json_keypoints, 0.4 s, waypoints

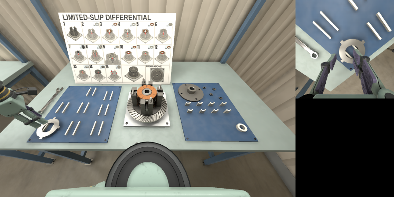R 447 493 63, 0 0 -100, -71 -70 0, 46. Base. Head 0 50. Camera 233 0 459, 64 0 -77, 0 -100 0
{"arm": {"points": [446.8, 493.0, 183.0, 470.5, 516.2, 63.0, 423.4, 469.9, 63.0]}, "base": [0.0, 0.0, 0.000], "head": [0.001, 0.873]}

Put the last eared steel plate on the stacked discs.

{"arm": {"points": [447.7, 492.9, 146.9, 471.2, 516.2, 26.9, 424.2, 469.9, 26.8]}}
